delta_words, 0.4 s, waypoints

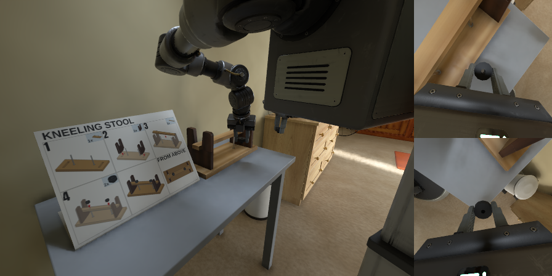R 351 247 869, -1 99 10, -21 -10 97, 36. L 155 269 784, 13 92 38, 95 0 -32, 37. Base. Camera 393, 0 32 95, 100 0 0

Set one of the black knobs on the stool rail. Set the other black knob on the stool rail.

R right 2 up 55 near 27 tipaway 4 ccw 47 tipright 6 close 36 L left 106 up 39 away 2 tipaway 1 ccw 21 close 36 B500500500
